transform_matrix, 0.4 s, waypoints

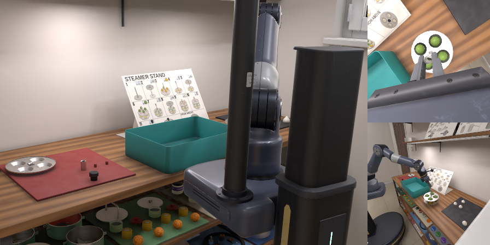R 612 -398 210, 41 -4 -91, -10 -99 0, 16. Base. Camera -816 731 543, 84 -48 -26, -49 -87 3
matrix: 0.906 -0.100 0.412 0.612 -0.092 -0.995 -0.041 -0.398 0.414 -0.001 -0.910 0.210; gripper: 0.016
base: 0.000 0.000 0.000

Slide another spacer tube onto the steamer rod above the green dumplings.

matrix: 0.906 -0.100 0.412 0.623 -0.091 -0.995 -0.041 -0.395 0.414 -0.001 -0.910 0.204; gripper: 0.000
